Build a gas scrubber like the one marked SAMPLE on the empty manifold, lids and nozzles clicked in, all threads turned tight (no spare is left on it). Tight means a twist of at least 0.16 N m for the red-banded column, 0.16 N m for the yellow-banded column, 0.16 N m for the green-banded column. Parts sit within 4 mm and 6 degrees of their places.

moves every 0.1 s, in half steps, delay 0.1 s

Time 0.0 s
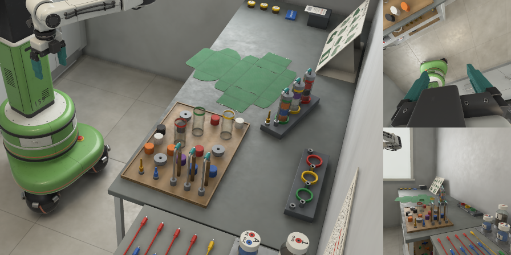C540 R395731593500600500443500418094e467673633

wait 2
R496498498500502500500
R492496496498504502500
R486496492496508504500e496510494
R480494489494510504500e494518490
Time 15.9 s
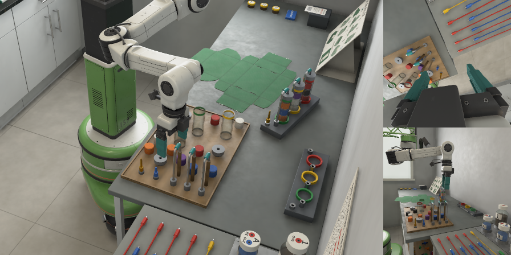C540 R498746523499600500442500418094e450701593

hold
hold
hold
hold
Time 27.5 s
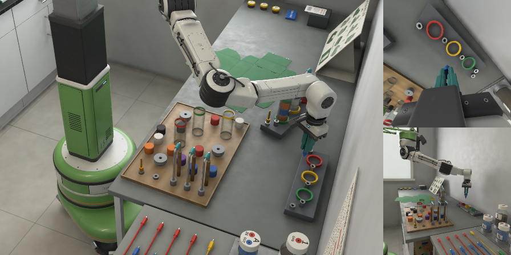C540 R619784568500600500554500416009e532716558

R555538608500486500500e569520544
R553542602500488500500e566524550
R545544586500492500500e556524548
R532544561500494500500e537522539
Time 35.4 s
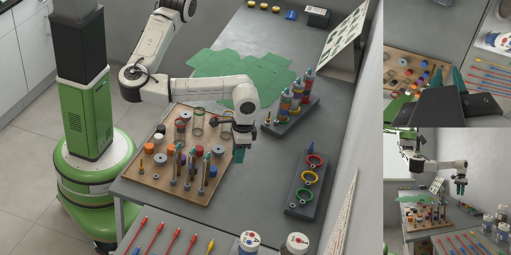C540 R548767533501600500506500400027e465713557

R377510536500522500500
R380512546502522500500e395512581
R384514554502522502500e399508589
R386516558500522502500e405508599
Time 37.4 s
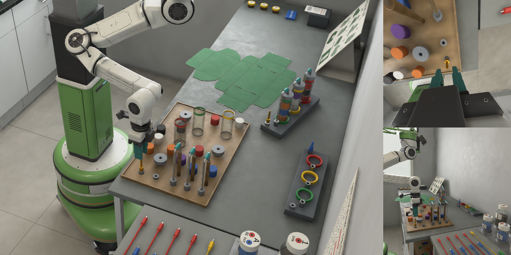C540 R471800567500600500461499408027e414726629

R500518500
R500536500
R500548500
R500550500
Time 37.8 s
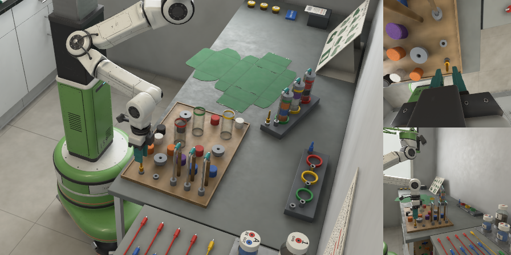C540 R471805567500600500461500408027e415728630

R500548500
R500538500
R500522500500500500500
hold
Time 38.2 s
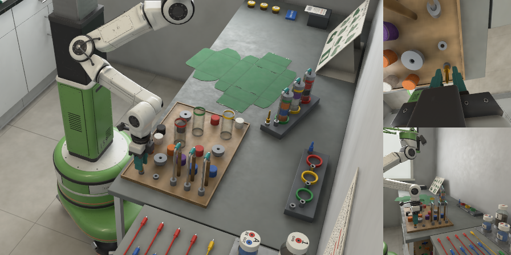C540 R471814567500600500461500408027e417732630

hold
hold
R500498500500500500473
hold
R500500500
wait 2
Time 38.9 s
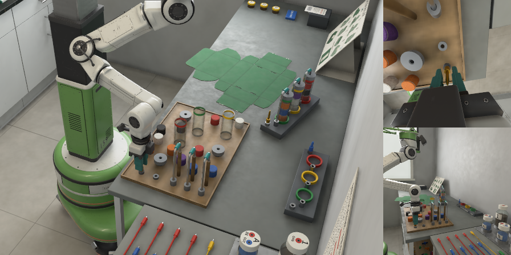C540 R471814567500600500461500408021e418733630

hold
hold
hold
R500486500
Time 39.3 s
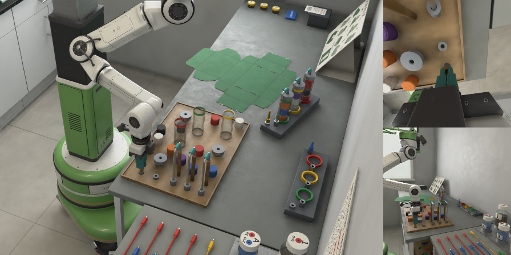C540 R471814567500600500461500408007e418733630

R500464500
R508440488
R525422467500498500500
R548420446
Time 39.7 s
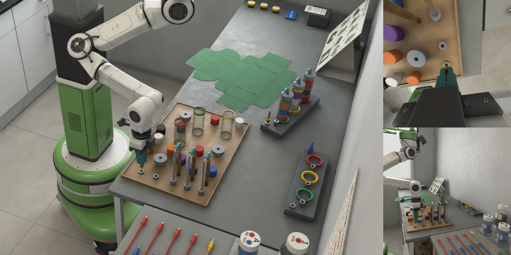C540 R473805565500600500461500408007e416730628

R564430426500496500500
R575446412500494500500
R579456405500494500500
R583464403500494500500
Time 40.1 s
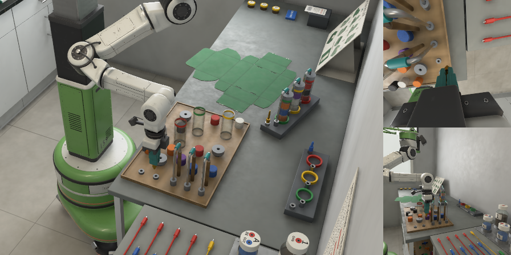C540 R486792549500600500464500407007e420727608

R583470403500494500500
R587476405498494498500
R593478409498494498500
R601480419498492500500
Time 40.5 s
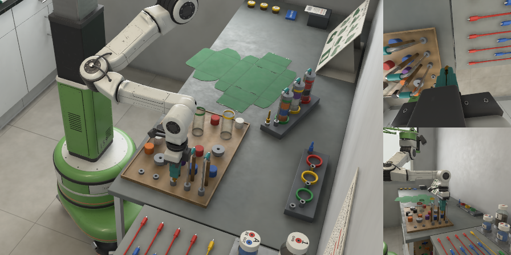C540 R504786529500600500468500405007e435725584

R606484429498492500500
R614488442498492500500e598484425
R622492454498492500500e602482433
R627496470498492500500e608488443
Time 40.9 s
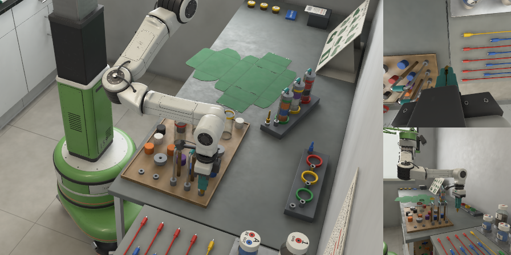C540 R528783515500600500474500403007e455723566

R628500488500492500500e605494457
R628502502498492500500e603496467
R628504514498492498500e601498475
R627510524498492498500e603498481
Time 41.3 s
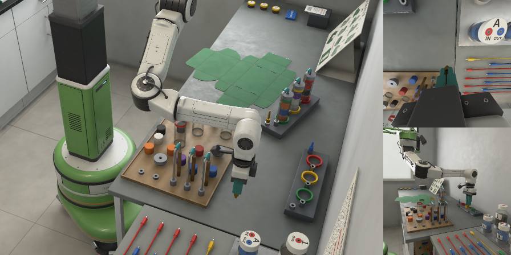C540 R555783513499600500480500402007e478721556

R625514532500494500500
R625518536500494500500
R623522536500494500500
R617532534498494498500
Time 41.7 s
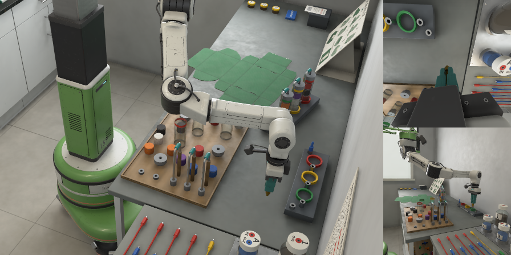C540 R582786520499600501484500401007e501721553

R609546532498496498500
R587554525e591510525
R556556516500498500500
R526546507
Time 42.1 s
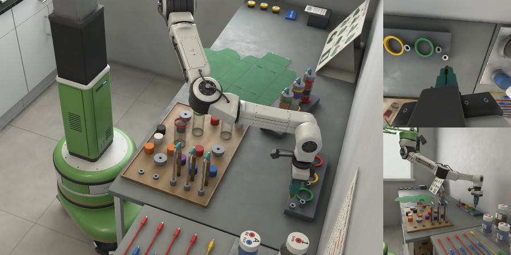C540 R603796526500600500487500401007e523723558

R508530502
R500516500
R498508498
R498504500
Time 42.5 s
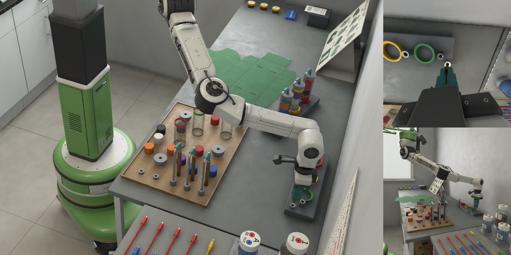C540 R605802526500600500487500401007e528725561

hold
hold
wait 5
R500500500
R498506498
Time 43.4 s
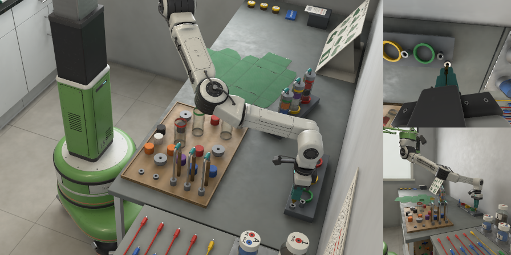C540 R605803526500600500487500401007e528726561

R498510498
R500512500
R500510500
R500510502
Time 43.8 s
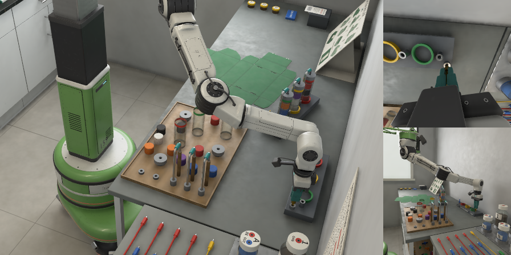C540 R605805526500600500487500401007e529726561

R500510502
R500512500
R500512500
R500512500
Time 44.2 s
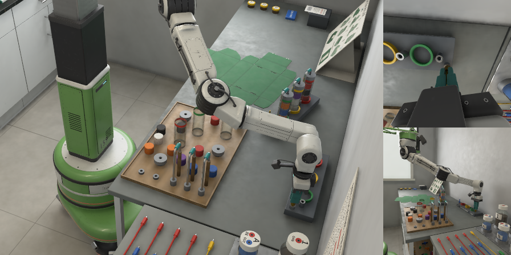C540 R605807526500600500487500401007e530727562

R500510500
R498514500
R498518500
R498524500
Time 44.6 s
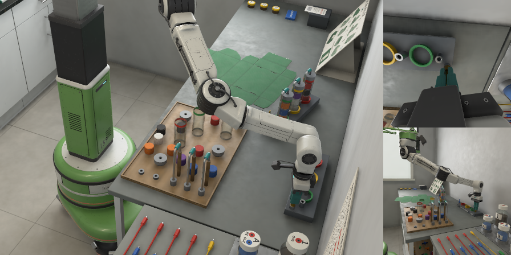C540 R605808526500600500488500401007e530728563

R498528500
R498532502498500500500
R498534500
R500500500500500500500
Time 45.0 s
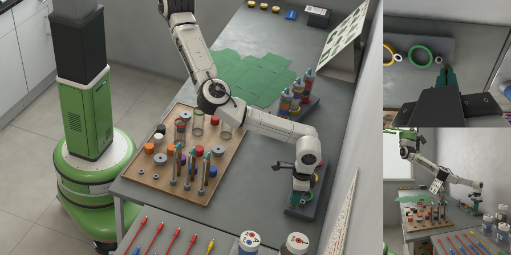C540 R605809526500600500488500401007e531728563

hold
hold
hold
hold
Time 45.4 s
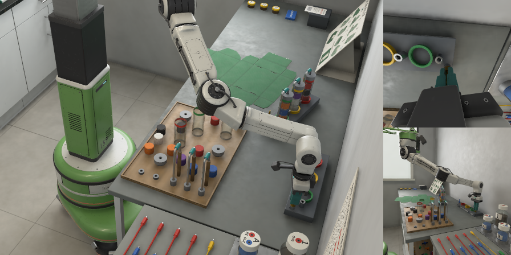C540 R605809526500600500488500401007e530729563

hold
R498500500
R498498500
R498496500
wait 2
R500498500
hold
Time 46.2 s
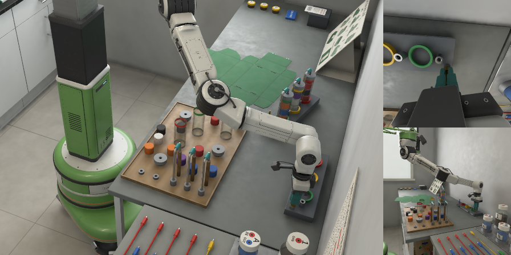C540 R605809526500600500488500401007e530729563

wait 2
R500498500500500500540
R500498500500500500540
R500498500500500500540
R500498500500500500540
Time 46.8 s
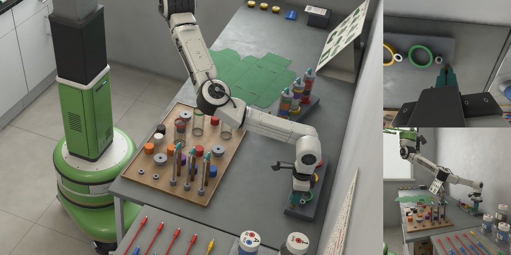C540 R605809526500600500488500401010e530729563

R498500500500500500537
hold
hold
R500500502
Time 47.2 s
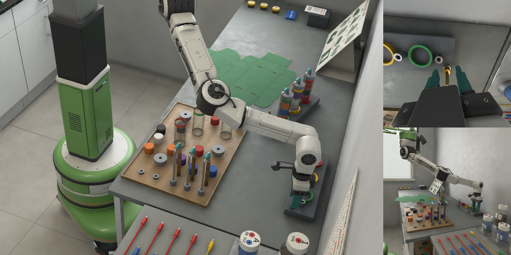C540 R605809526500600500488500401046e530729563

hold
hold
R500490500
R498468500
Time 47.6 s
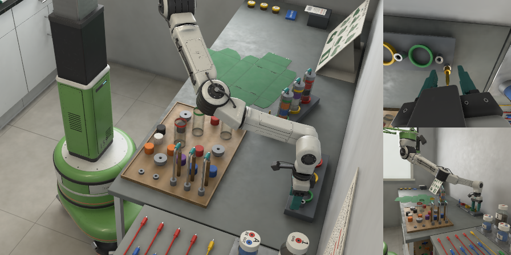C540 R605809526500600500488500401052e530729563

R494444504500502500500
R486424512500504502500
R467424529500510504500e443482474
R438450558502520506500e417504481
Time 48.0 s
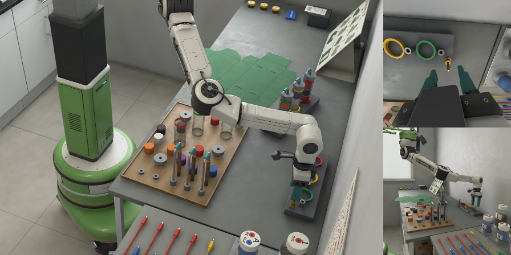C540 R603796528500600500486499401052e525726560

R413480581504530508500e400526493
R403498591504536508500
R401504591504540510500
R401506589506544510500e413542521
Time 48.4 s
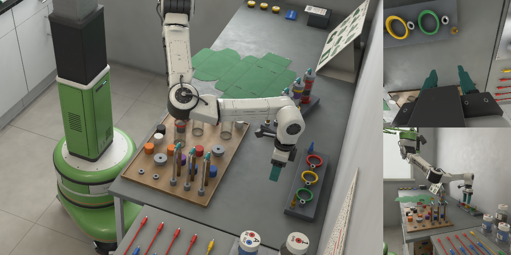C540 R585792544495600501464499407052e506730558

R401510589508546510500e412516513
R397510587510548510500e408492505
R393510583510550510500e406482505
R389510576510550510500e401486515
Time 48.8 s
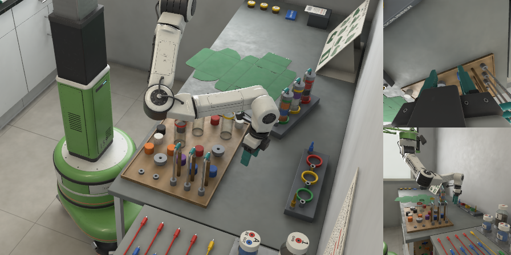C540 R564793562490599508435500424052e487734561

R388510574512550510500e395504535
R386508568514550508500e388516554
R384510564514550506500
R384510558512548506500
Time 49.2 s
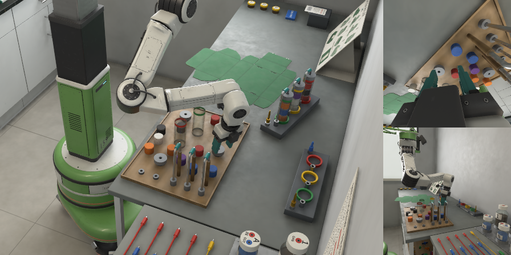C540 R541795576490598519413500451052e464734568

R384510556512544506500
R382512552512542504500
R384518548510538502500
R390528544510534502500
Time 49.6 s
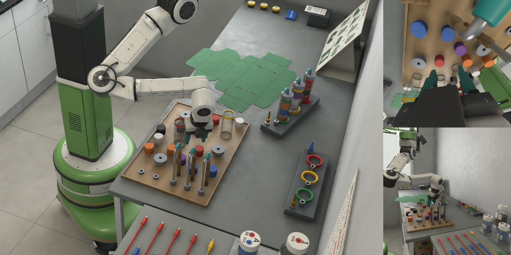C540 R516797587495595529402500481052e439735587

R409536539508526502500
R437542526504516500500
R465540515502508500500
R486528506
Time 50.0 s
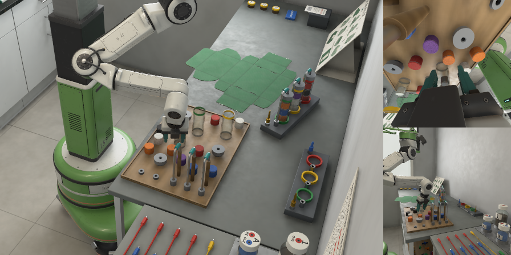C540 R500805594500594534400501498052e423731607

R496516502
R500508500
R500506500
hold
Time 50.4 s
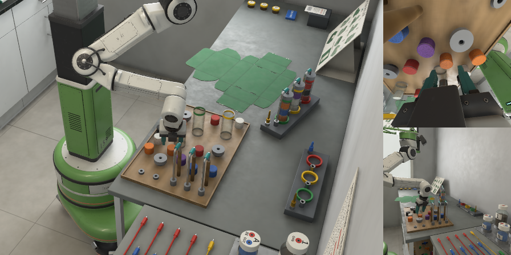C540 R499808595500594534400500498052e423732609

hold
hold
R500518500
R500536500
R502540500
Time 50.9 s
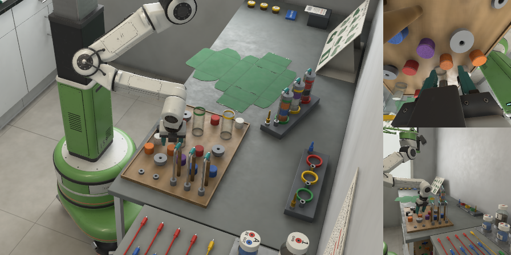C540 R498810595499594534400500498052e423733609

R502534500
R500520500
R500506500500500500500
hold
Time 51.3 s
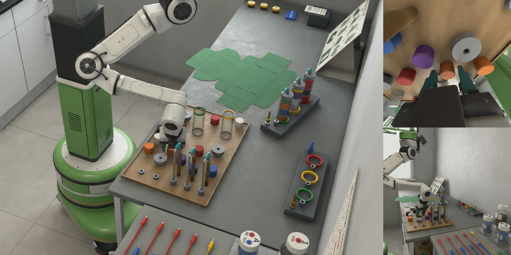C540 R499817595499594534400500498052e425735609

hold
R500500500500500500479
hold
hold
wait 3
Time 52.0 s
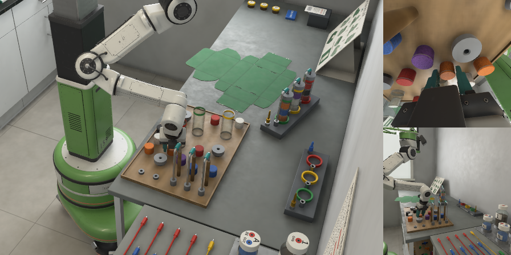C540 R499817595499594534400500498038e425735609

R500496500
R502476500
R506452496500496500500
R524432487500486500500
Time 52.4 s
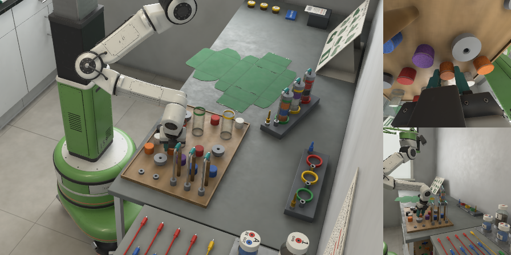C540 R499815595499594534400500498036e425735609

R549424478500476500500
R577434466500458500500
R595452457500444500500
R602472453502434500500
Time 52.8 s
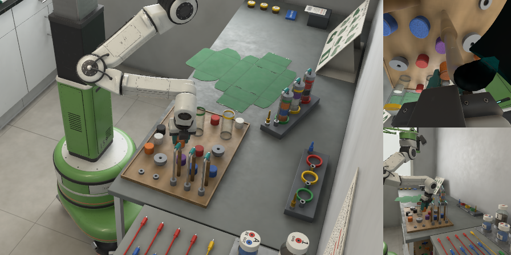C540 R508801590493594533402500480036e431732594

R598484453500432500500e626484376
R592492455500432500500e628464388
R587496457500432500500e625464410
R585498459500432498500e620472432
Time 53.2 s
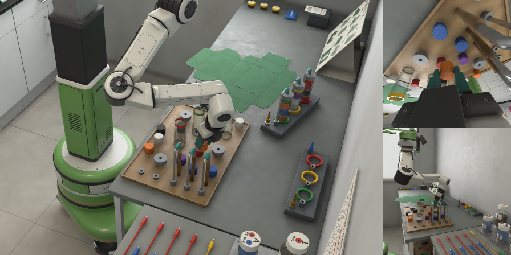C540 R529797580478594527423500436036e457729568

R583498459500432498500
R581498459498432498500
R581498459498432500500
R581498459498432500500
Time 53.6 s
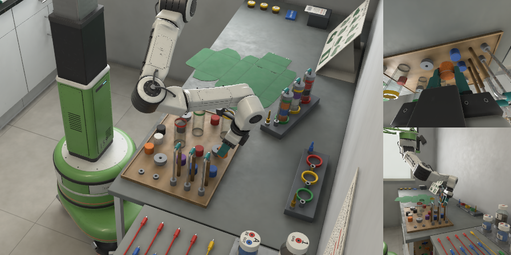C540 R547796572468594513463501407036e482723556

R581496459500432500500
R581496459500432498500
R583498459500432498500e584470495
R585498459500432498500e580470499
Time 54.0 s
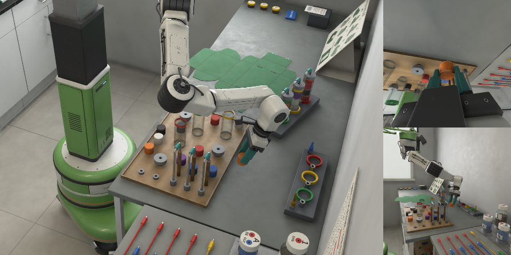C540 R564796563466594496512500401036e502718552

R587498457500430500500e576470502
R591498457500430500500e572482508
R596498455498432498500e564490512
R602500455500432498500
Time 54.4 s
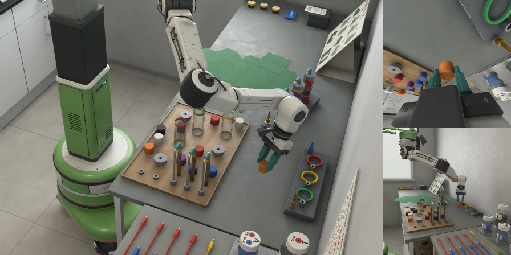C540 R583796554471594480559501419036e519713553

R606502453500432498500
R608510451500436498500
R604520453500442498500
R581532467498458498500e559512532
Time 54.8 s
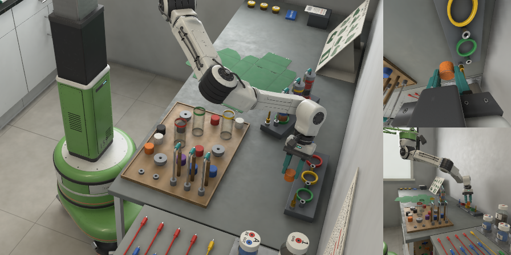C540 R605797544484594470590501456036e534711557

R551538478498476498500e543516527
R522532489500488498500
R506520496
R500512500
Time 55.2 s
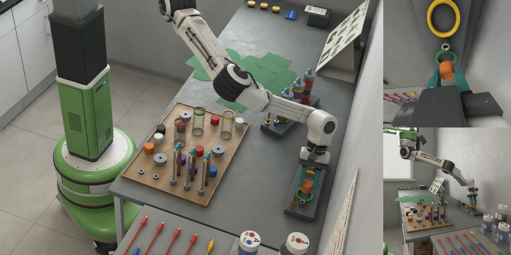C540 R617803539492594467597500476036e544714563

R498508500
hold
hold
hold
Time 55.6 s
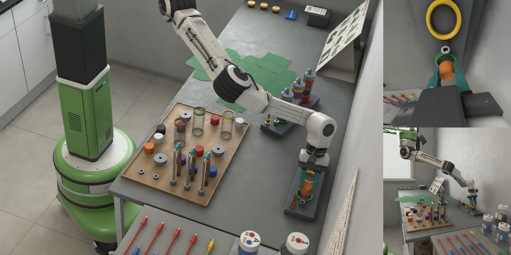C540 R617805539492594467597500477036e544715564

R500508500
R500516502
R500520502
R500520502
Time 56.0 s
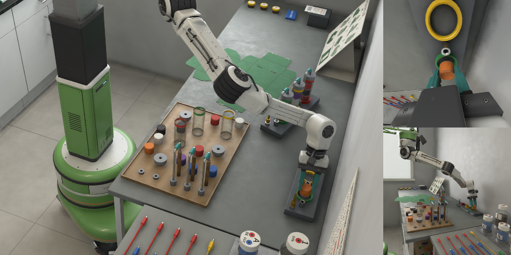C540 R617808539492594467597500476036e544716564

R500520500
R500516500
R500508500
hold
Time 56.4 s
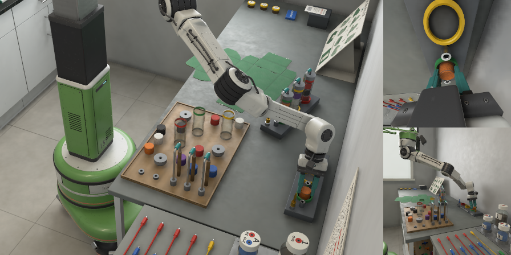C540 R618811539492594467597500476036e545719566

hold
hold
R498500500500500500517
hold
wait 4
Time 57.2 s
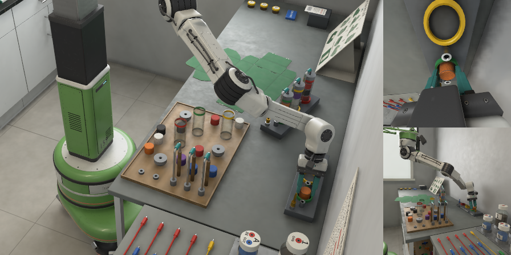C540 R617811539492594467597500476045e545719566

hold
hold
R500496500
R496478502500502500500
R490458508500508500500
